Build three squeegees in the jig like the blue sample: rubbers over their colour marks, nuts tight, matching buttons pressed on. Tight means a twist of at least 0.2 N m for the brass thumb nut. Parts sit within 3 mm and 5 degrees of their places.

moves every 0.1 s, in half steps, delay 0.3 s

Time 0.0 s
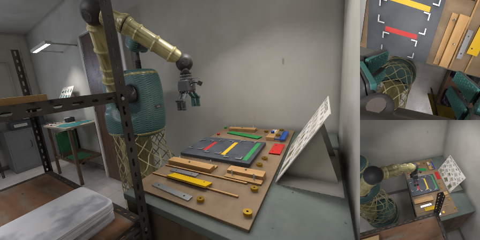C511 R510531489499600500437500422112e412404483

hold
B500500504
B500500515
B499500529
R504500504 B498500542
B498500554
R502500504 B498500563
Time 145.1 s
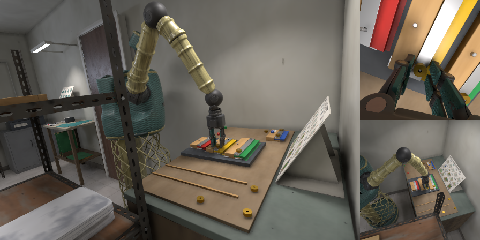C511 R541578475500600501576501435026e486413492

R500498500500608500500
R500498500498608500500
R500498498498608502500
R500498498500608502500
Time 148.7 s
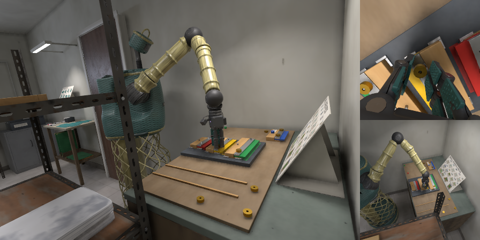C511 R541578475499600500471499596032e528426549

R500498500502392500500
R500498500500392500500
R500498500500392500500
R500498500500392500500
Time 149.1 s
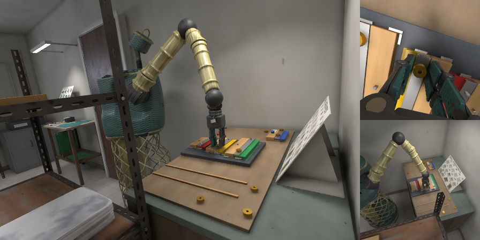C511 R541578475499600501410499543032e518418534

R500500500500392500500e459486441
R500500502500392500500
R500500502500392500500
R500498502500392498500
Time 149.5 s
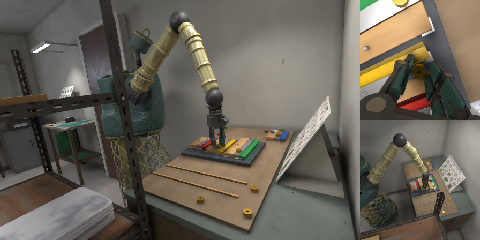C511 R541578474499600500408499462032e508413520

R498500500502392500500
R498500500500392500500
R500500502500392500500e464502451
R500498502500392500500
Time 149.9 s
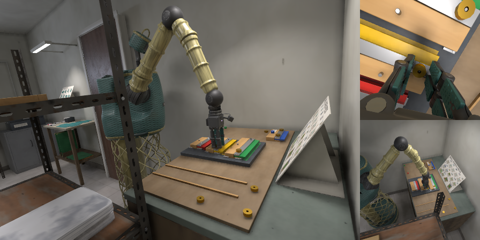C511 R541578475500600500466500406032e499412507

R500498502500392500500
R498500500500394500500
R500500500500398498500
R500500500500434498500
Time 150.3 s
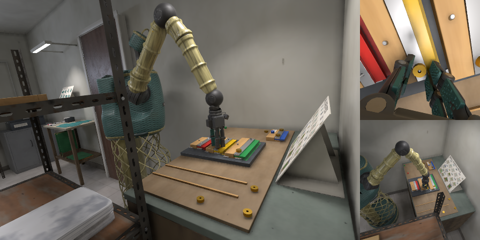C511 R541578475499600500547501412032e490413496

R500498500500476500500
hold
hold
R500500502500548500468
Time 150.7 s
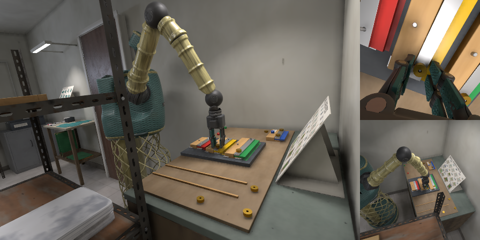C511 R541578474500600501589501455032e483415487

R498500500500594500500
R500498502500608500500
R500498502500608500500
R498498500500610502500
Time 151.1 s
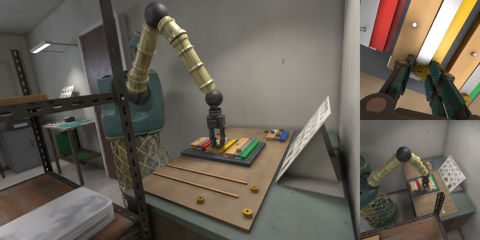C511 R541578474500600501575501434028e487413493

R498498500500608502500
R498498500500608502500
R498498500498608502500
R498498498498608502500
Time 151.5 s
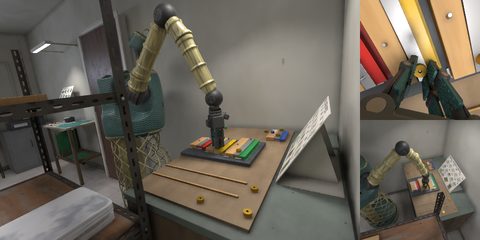C511 R541578475500600501502501400021e497412505

R498498498500610502500e547508566
R498498498498610502500
R498498498498608502500
R498498498498608502500
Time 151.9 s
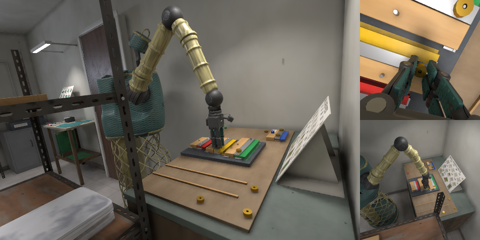C511 R541578475500600501428501431021e506413517

R498498498498608502500
R498498498498608502500
R498498498498608502500
R496498498498608502500
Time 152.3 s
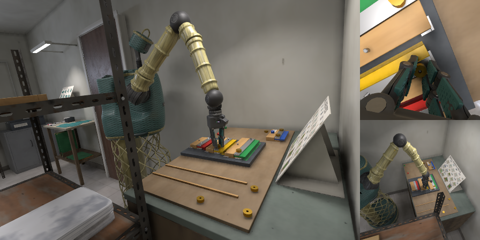C511 R541578475500600501400500507021e516416531

R496498498498608502500
R496498498498610502500
R496500498500610502500e546552573
R496500498500608502500
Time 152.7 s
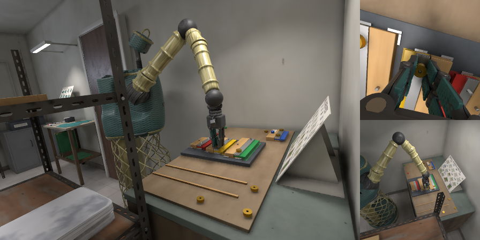C511 R541578475500600501438499578021e526424545

R496498498498608504500
R496498498498608504500
R496498498498608502500e528546548
R496498498498606502500
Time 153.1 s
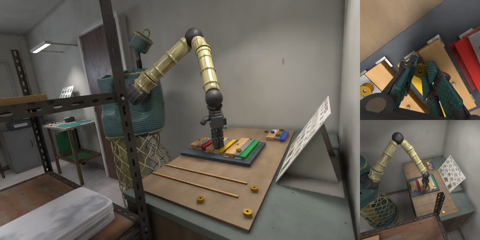C511 R541578475500600501516499599021e535434559

R496498498500600502500e521542536
R496498498500564500500
R496498498500524500500
R496498498500504502500
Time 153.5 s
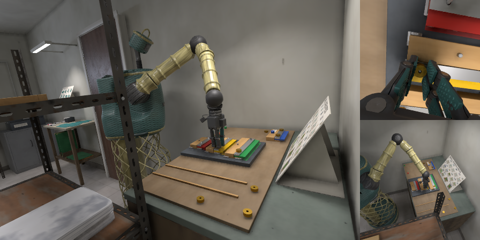C511 R541578475500600501583500556021e540443567

hold
R500500500500500500500
hold
hold
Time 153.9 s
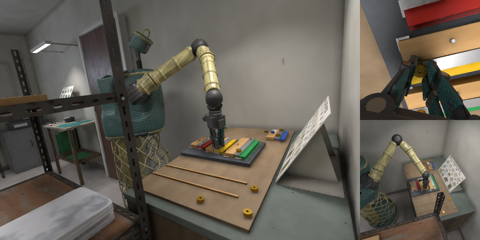C511 R541578475500600501592499538021e540444568

hold
R498498500500454502511
R496498500498410502500e484468477
R496498498500394500500e482464469
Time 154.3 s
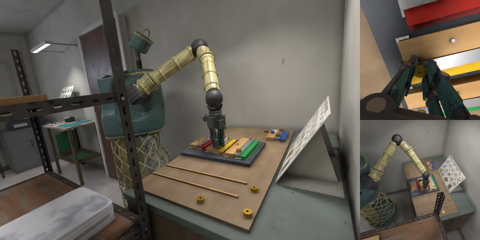C511 R541578475501600501592499538021e540444568

R498498500500392500500
R500500502500392500500
R500500502500392500500e470456450
R500498500500390500500
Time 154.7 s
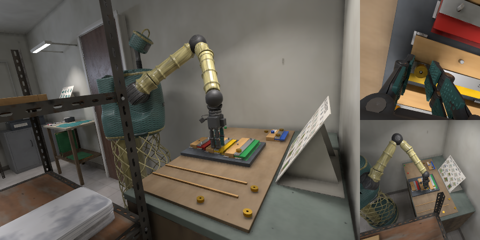C511 R541578475500600500542500591032e536437561

R500498500500390500500e465458445
R500498500502392500500
R500498502502392500500
R500498500500392500500
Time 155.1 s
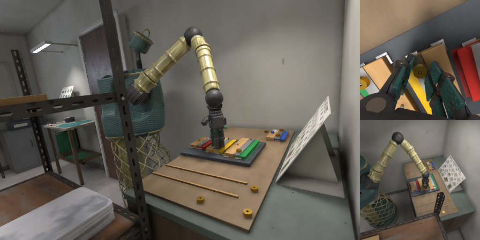C511 R541578475499600500461500592032e529427550

R498500500500392500500e457468435
R500500502500392500500
R500498502500392500500
R500498500502392500500
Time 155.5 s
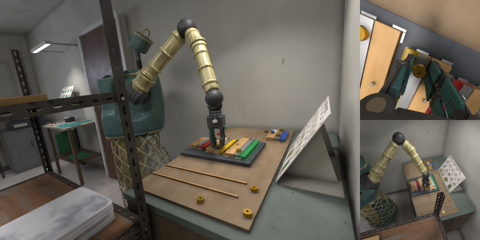C511 R541578475499600500406499533032e519418535

R500500500502392500500
R500500500500392498500
R500500502500392500500
R500498502500392500500
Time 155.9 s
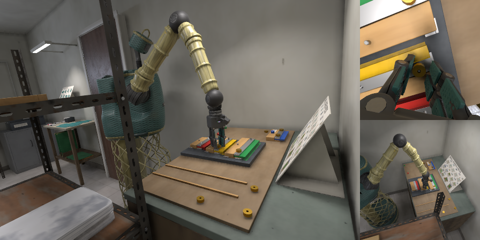C511 R541578475499600501412500452032e509414521

R500498502500392500500e464496449
R498498500500392500500
R498500500500392500500
R500500500500392498500
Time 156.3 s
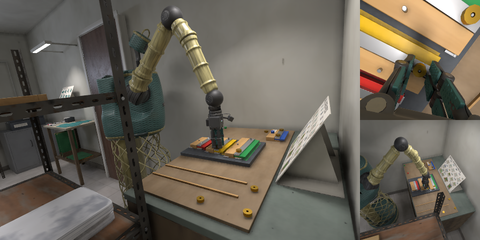C511 R541578475499600500476500403032e499412508

R500500502500392498500
R498500502500394500500
R500498502500398500500
R500498500500434500500
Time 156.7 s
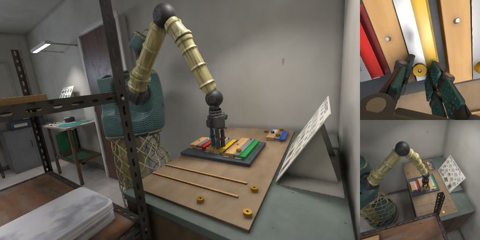C511 R541578475500600500556500417032e490413496

R500500500500476500500
hold
hold
R500498502500550500468
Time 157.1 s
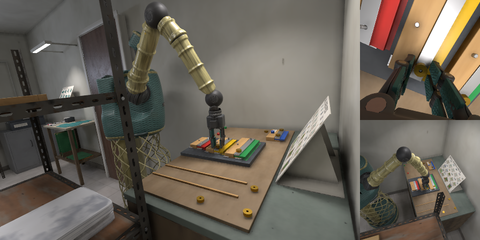C511 R541578474500600501589501455032e484415488

R498498500500596500500
R500498502500610500500e549486566
R500498502500612502500
R500498500500612502500
